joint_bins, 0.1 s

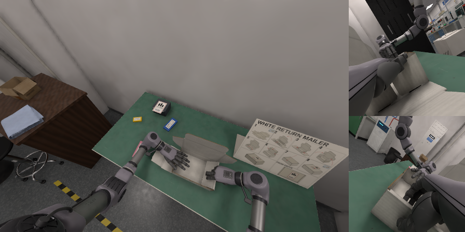R joints 11 12 79 -116 98 84, 406 -122 905, -3 27 -96, -14 95 28, 34, tips 15 24 124, 23 74 125, 5 73 125, -11 40 63, -27 38 56. L joints 11 11 61 -107 95 77, 394 114 858, -16 -46 -87, 1 88 -47, 28, tips 56 -104 74, 30 -140 101, 5 -154 102, -20 -144 98, -44 -121 86. Torso joints 545. Base. Camera 226 32 1649, 53 25 -81, 44 -90 0

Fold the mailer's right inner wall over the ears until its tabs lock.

128 128 128 128 128 128 46 128 128 128 128 127 127 128 128 128 128 128 128 128 128 128 128 128 128 128 128 128 79 130 129 128 128 128 128 128 128 128 128 128 128 128 128 128 128 128 128 128
